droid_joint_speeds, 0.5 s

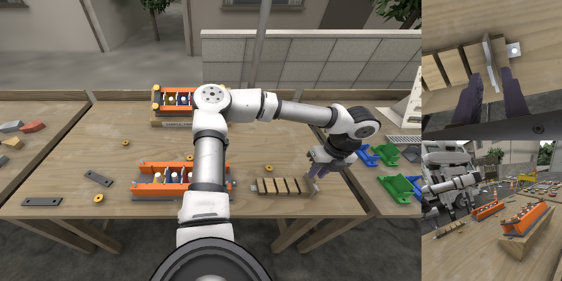R joints -6 104 92 106 77 85 -99, 567 -359 92, 0 1 -100, -1 -100 -1, 22. Torso joints 598. Base. Head 0 45. Camera 251 0 572, 71 0 -71, 0 -100 0

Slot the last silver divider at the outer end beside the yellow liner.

[0.01, -0.04, 0.06, 0.01, 0.06, -0.05, -0.02, 0.80, 0.000, 0.000, 0.000, 0.000, 0.00, 0.00]
